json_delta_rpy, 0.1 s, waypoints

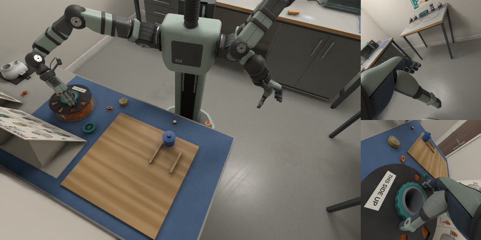R 381 -535 901, -1 1 -100, 48 88 0, 81, tips 13 -15 101, 17 90 104, 3 95 103, -10 95 100. L 330 377 1042, 25 16 -96, 54 -84 0, 81, tips 13 10 103, 18 -89 104, 3 -89 105, -11 -90 102. Base. Camera 900 116 1631, -57 -10 -82, -20 98 2

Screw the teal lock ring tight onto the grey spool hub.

{"right": {"position": {"x": -0.5, "y": -0.9, "z": -0.1}, "rotation": {"roll": 0.1, "pitch": 0.0, "yaw": 24.5}, "thumb": {"thumb_x": 0.2, "thumb_y": 0.0, "thumb_z": 0.0}, "index": {"index_x": 0.5, "index_y": 3.5, "index_z": -2.0}, "middle": {"middle_x": 0.0, "middle_y": 0.2, "middle_z": 0.0}, "ring": {"ring_x": 0.0, "ring_y": 0.2, "ring_z": -0.1}}, "left": {"position": {"x": 0.1, "y": 1.0, "z": -0.5}, "rotation": {"roll": 0.0, "pitch": -0.1, "yaw": 0.0}}, "base": {"forward": 0.0, "left": -0.4, "turn_left": 0.0}}
